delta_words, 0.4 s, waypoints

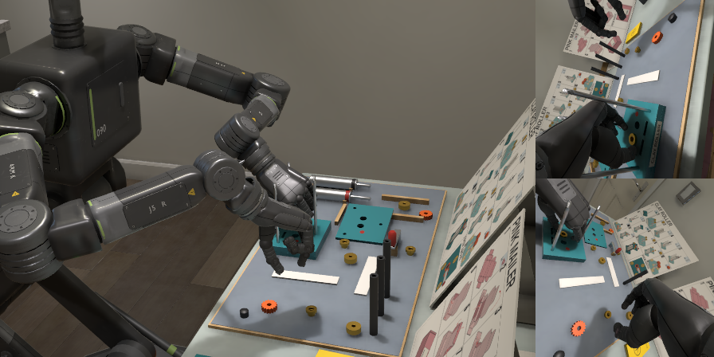R 0 707 1082, 9 99 -13, 91 -3 41, 15, tips 15 25 124, 15 66 125, 6 43 74, -10 40 66, -21 39 59. L 23 774 1332, 36 91 19, -57 6 82, 18, tips 15 -22 125, 15 -68 125, 6 -43 74, -10 -40 66, -21 -39 60. Base. Camera 821, -3 45 89, 100 6 0

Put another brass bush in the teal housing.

R right 32 down 61 near 5 tipnear 13 cw 4 tipright 7 open 3t500498501i500504501m500500500r500500501l500500501 L down 3 away 1 open 5t502505500i499500500m500500500r500500500l500500500 B500500500
